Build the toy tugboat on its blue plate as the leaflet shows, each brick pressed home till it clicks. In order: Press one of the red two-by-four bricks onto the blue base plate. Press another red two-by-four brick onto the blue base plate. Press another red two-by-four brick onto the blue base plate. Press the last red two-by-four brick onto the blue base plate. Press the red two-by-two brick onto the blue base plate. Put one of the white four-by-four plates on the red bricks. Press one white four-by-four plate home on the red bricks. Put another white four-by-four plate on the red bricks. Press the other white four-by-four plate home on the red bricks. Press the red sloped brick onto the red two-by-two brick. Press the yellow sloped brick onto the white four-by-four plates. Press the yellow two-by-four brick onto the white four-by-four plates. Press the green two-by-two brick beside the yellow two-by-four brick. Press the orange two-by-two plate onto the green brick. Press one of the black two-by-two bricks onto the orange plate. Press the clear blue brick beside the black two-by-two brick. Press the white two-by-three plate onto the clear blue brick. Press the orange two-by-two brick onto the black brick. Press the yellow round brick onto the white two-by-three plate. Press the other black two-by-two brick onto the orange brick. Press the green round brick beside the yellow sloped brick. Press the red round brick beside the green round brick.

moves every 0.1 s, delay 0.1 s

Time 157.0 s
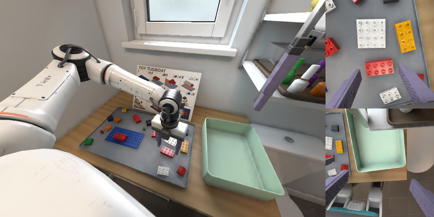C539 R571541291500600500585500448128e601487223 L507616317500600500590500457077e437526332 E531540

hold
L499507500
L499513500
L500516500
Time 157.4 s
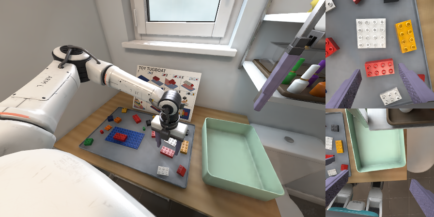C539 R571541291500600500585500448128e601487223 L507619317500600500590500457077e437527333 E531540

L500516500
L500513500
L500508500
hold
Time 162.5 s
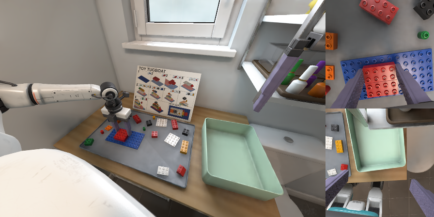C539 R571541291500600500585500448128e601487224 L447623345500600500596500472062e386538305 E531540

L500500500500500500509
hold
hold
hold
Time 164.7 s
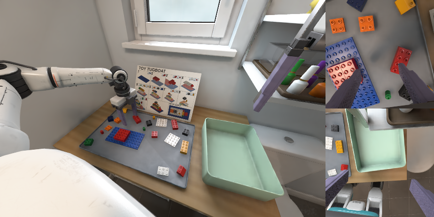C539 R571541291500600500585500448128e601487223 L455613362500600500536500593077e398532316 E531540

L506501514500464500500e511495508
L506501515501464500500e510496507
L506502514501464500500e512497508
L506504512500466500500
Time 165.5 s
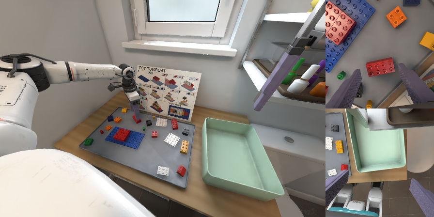C539 R571541291500600500585500448128e601487223 L459615373500600500445500584077e407530322 E531540

L500502500500498500500
hold
hold
hold
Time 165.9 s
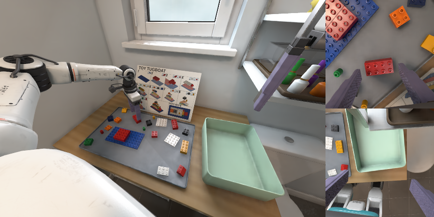C539 R571541291500600500585500448128e601487223 L459616373500600500442500582077e407530322 E531540

hold
L500506500
L501513499
L501516499
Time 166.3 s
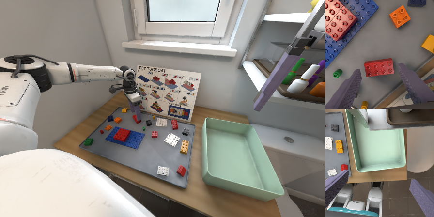C539 R571541291500600500585500448128e601487223 L459619373500600500442500582077e407531323 E531540

L500516500
L500512500
L500507500
L500503501
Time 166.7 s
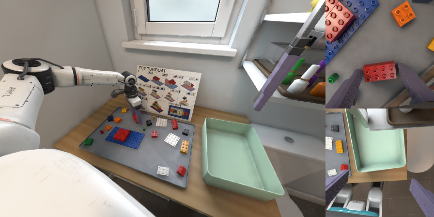C539 R571541291500600500585500448128e601487223 L459624373500600500443500582077e408532323 E531540

hold
L500500500
L500500500500500499473
hold
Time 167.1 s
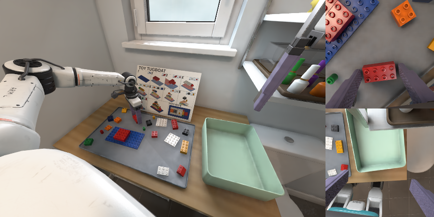C539 R571541291500600500585500448128e601487223 L459624373500600500443500582077e408533324 E531540

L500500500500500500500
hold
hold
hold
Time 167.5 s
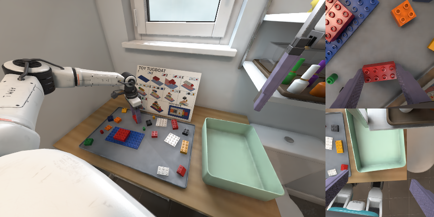C539 R571541291500600500585500448128e601487223 L459624373500600500442500582062e408533323 E531540

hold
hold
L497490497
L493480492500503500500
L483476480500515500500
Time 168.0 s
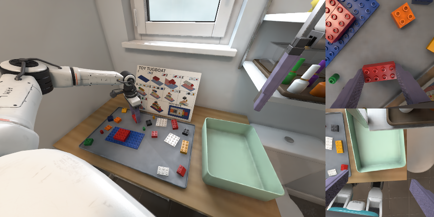C539 R571541291500600500585500448128e601487223 L458620371500600500444500583062e405532321 E531540

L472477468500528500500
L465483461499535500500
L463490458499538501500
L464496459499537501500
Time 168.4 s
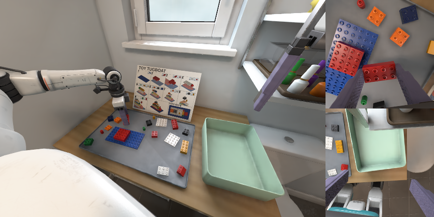C539 R571541291500600500585500448128e601487223 L446613358501600501482499598063e392534311 E531540

L468501463499533501500
L478508474499524501500
L488512486499514500500
L495508495499507500500
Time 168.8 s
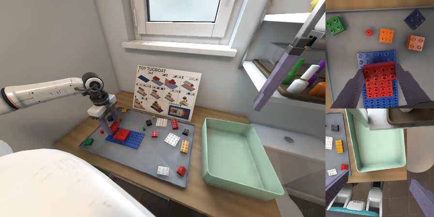C539 R571541291500600500585500448128e601487223 L435614345500600501524499597062e379541295 E531540

hold
L500500500
hold
L500501500
L501505500
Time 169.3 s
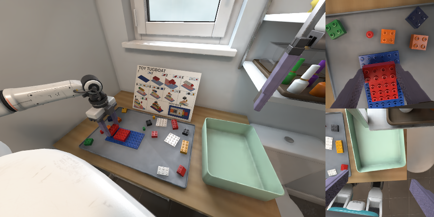C539 R571541291500600500585500448128e601487223 L434616344500600500528500596062e379542293 E531540

L502510501
L501511501
L501510500
L500508499
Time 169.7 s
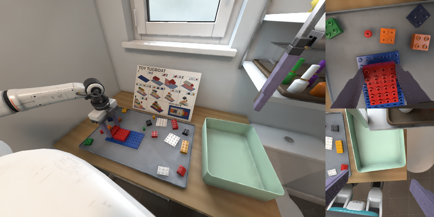C539 R571541291500600500585500448128e601487223 L434620344500600500528500596062e379542294 E531540

L500505500
L500503500
L500503500
hold
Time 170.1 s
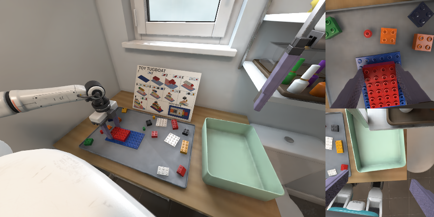C539 R571541291500600500585500448128e601487223 L434622344500600500528500596062e379541294 E531540

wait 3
L501504500
L501508500
L500511500
L500513500
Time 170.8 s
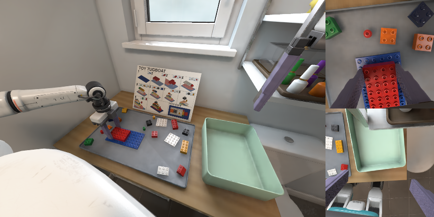C539 R571541291500600500585500448128e601487224 L434623344500600501528499596062e379541295 E531540

L500513500
hold
hold
L500505500
L500501500499500500510
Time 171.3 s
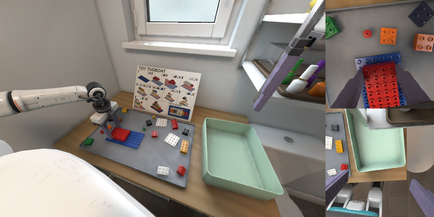C539 R571541291500600500585500448128e601487224 L434623344500600500528500596062e379541295 E531540

L500500500500500500509
L501500500500500500500
hold
L500500500
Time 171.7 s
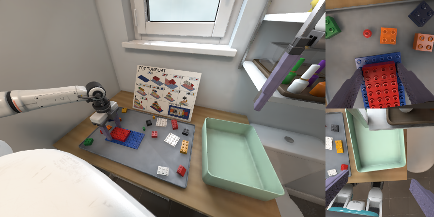C539 R571541291500600500585500448128e601487223 L435623344500600500528500596072e380541295 E531540

hold
hold
hold
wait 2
L501490500
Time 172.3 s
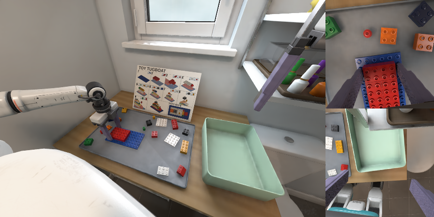C539 R571541291500600500585500448128e601487223 L434623344500600500528500596071e380541295 E531540

L504479501
L515469503500499500500
L528464506500497500503
L542473509500495500500
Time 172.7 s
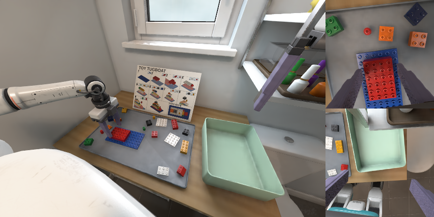C539 R571541291500600500585500448128e601487223 L439613345500600500527500596071e382539299 E531540

L552488511500494500500e533479540
L557499511500493500500
L558503512500492500500
L558506511500492500500
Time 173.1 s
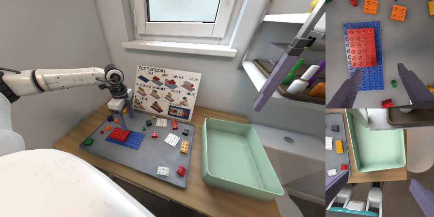C539 R571541291500600500585500448128e601487223 L462608349499600500517500598074e399531317 E531540

L558506512500492499500
L559506512500492499500e551491526
L558506512500492499500e554493522
L558506512501493499500
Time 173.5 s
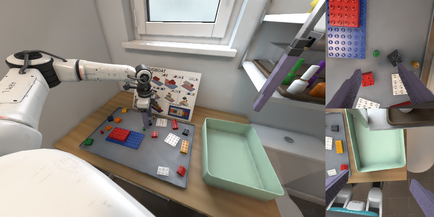C539 R571541291500600500585500448128e601487223 L487611354499600499505501600074e423527329 E531540

L557506512501493499500
L553507511501493499500
L548509510501493499500
L533510508
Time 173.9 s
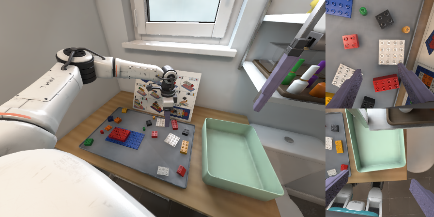C539 R571541291500600500585500448128e601487223 L509613359499600499495501600074e441528333 E531540

L519509505500498499500
L507506503
hold
L499500501501500500500
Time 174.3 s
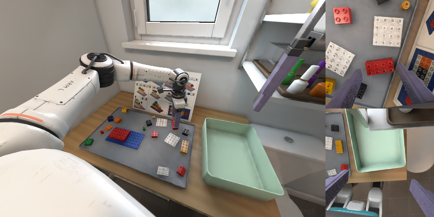C539 R571541291500600500585500448128e601487223 L519617361500600499491501600074e451531334 E531540

hold
L500500500
L500501500
L500506500
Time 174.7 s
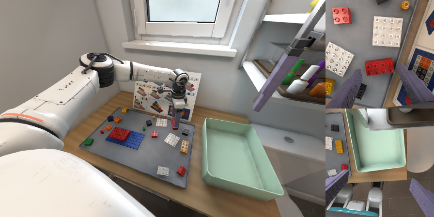C539 R571541291500600500585500448128e601487223 L519617361500600500491500600074e451531334 E531540

L500511500
L500514500
L500514500
L500511500
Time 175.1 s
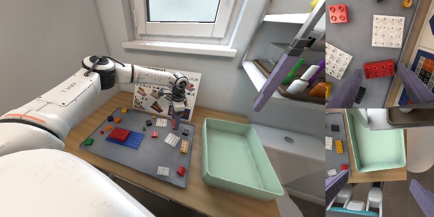C539 R571541291500600500585500448128e601487223 L519621361500600500491500600074e452533334 E531540

L500506500
hold
hold
L500500500500499500476
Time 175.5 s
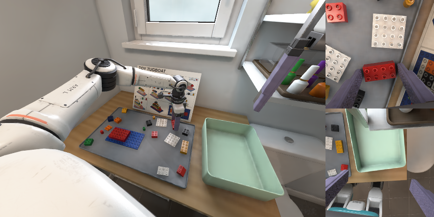C539 R571541291500600500585500448128e601487223 L519624361500600500491500600074e452535334 E531540

hold
hold
hold
hold
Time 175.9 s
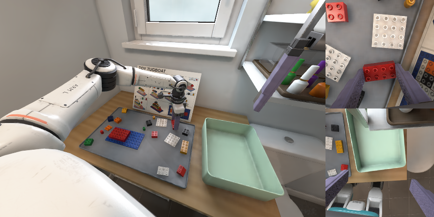C539 R571541291500600500585500448128e601487223 L519624361500600500490500599063e452535334 E531540

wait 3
L497492499
L491483497500501500500
L476478491500504500500
L460480484499507500500
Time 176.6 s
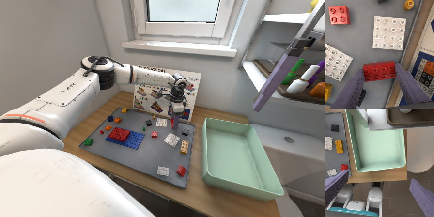C539 R571541291500600500585500448128e601487223 L516619360500600500491500600062e446531334 E531540

L450486480499509500500e446487493
L445493479499510500500
L444497478499510501500
L444498478499510501500
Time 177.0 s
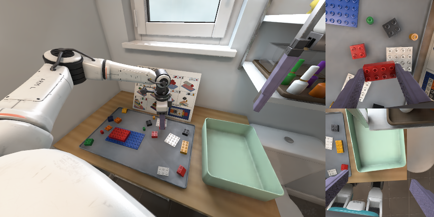C539 R571541291500600500585500448128e601487223 L497614352501600501503499600062e427528331 E531540

L444498478499510501500
L445498478500510501500
L448500480500510501500
L454502482499508501500
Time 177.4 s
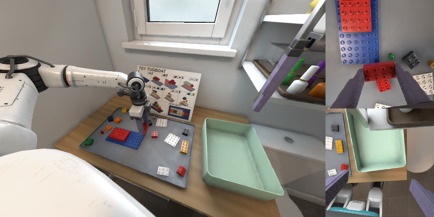C539 R571541291500600500585500448128e601487223 L471613342501600501520499598062e398532316 E531540

L467505487499506501500
L481507493
L491505497
L497502499500501501500
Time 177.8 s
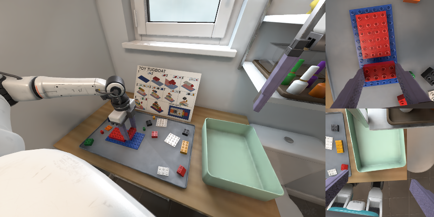C539 R571541291500600500585500448128e601487223 L459615337501600500527500596062e390536309 E531540

hold
hold
L500506500
L499511500
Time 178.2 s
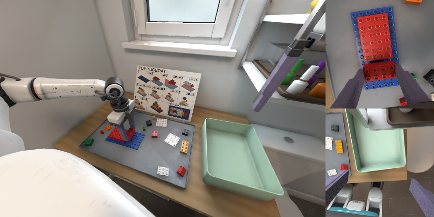C539 R571541291500600500585500448128e601487223 L458615337500600500528500596062e390536309 E531540

L498512501
L499510501
L500507500
L500505500
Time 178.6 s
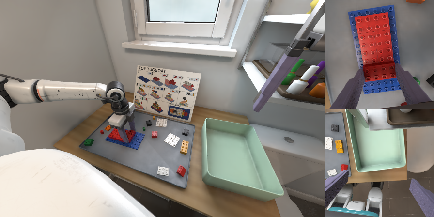C539 R571541291500600500585500448128e601487223 L458620337500600500528500596062e390537309 E531540

L500504501
L500503500
L500502500
hold
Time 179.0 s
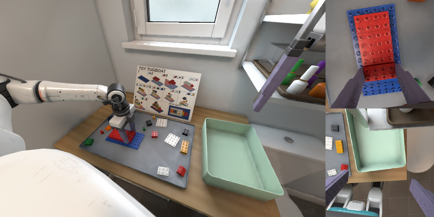C539 R571541291500600500585500448128e601487223 L458621337500600500528500596062e390537309 E531540

hold
L499500500
L499498500
hold
L501500499
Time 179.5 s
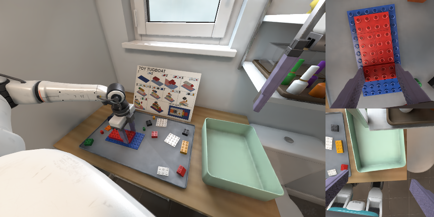C539 R571541291500600500585500448128e601487223 L457621337500600500528500596062e390537309 E531540

L501502500
L500504500
hold
hold
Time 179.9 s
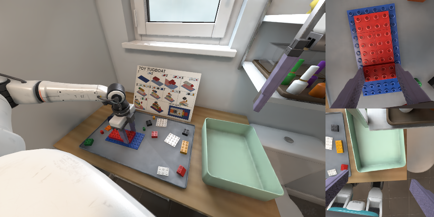C539 R571541291500600500585500448128e601487223 L458621337500600500528500596062e390537309 E531540

hold
L499500500
L499498500
hold
L501500500
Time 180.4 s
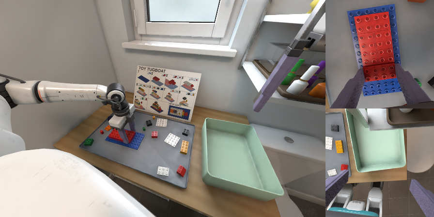C539 R571541291500600500585500448128e601487223 L457621337500600500528500596062e390537309 E531540

L501502501
L500503501
L499503500
hold
hold
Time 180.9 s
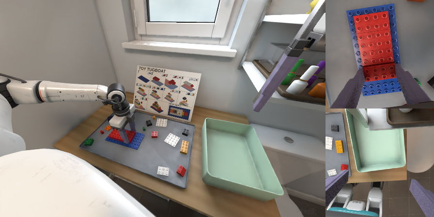C539 R571541291500600500585500448128e601487223 L458621337500600500528500596062e390537309 E531540

L499500500
L499498499
hold
L500500500
L501502501
